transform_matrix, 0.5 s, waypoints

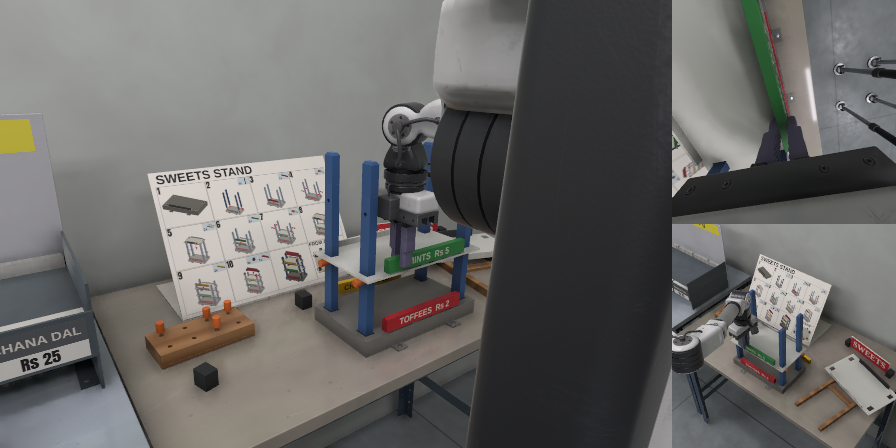R 599 -237 161, -1 0 -100, -100 1 1, 11. Base. Camera 69 283 457, 77 -56 -31, -58 -81 1
matrix: -0.005 -1.000 -0.010 0.599 -1.000 0.005 -0.004 -0.237 0.004 0.010 -1.000 0.161; gripper: 0.011
base: 0.000 0.000 0.000

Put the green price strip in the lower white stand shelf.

matrix: -0.005 -1.000 -0.012 0.599 -1.000 0.005 0.001 -0.237 -0.001 0.012 -1.000 0.162; gripper: 0.028
